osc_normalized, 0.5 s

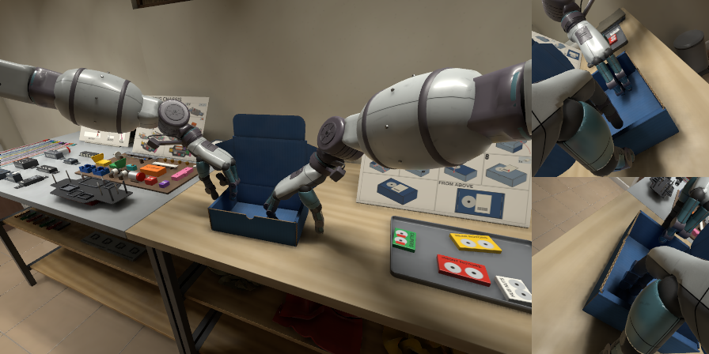R 636 -104 878, 1 -9 -100, -7 99 -9, 99, tips 22 -2 153, 29 117 154, 6 117 154. L 645 118 921, 2 -10 -100, -9 99 -10, 19, tips 21 -31 153, 22 -86 155, 9 -54 92. Base. Camera 116 -264 1279, 82 38 -43, 40 -92 -4

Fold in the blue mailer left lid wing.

[0.000, 0.000, 0.000, 0.000, 0.000, 0.000, -0.76, 0.000, 0.000, 0.000, 0.000, 0.000, 0.000, 0.000, 0.000, 0.000, -0.080, -0.021, 0.144, 0.083, 0.006, -0.012, 0.56, -0.001, 0.027, 0.000, -0.005, -0.021, 0.000, 0.000, 0.000, 0.000, 0.000, 0.000, 0.000]
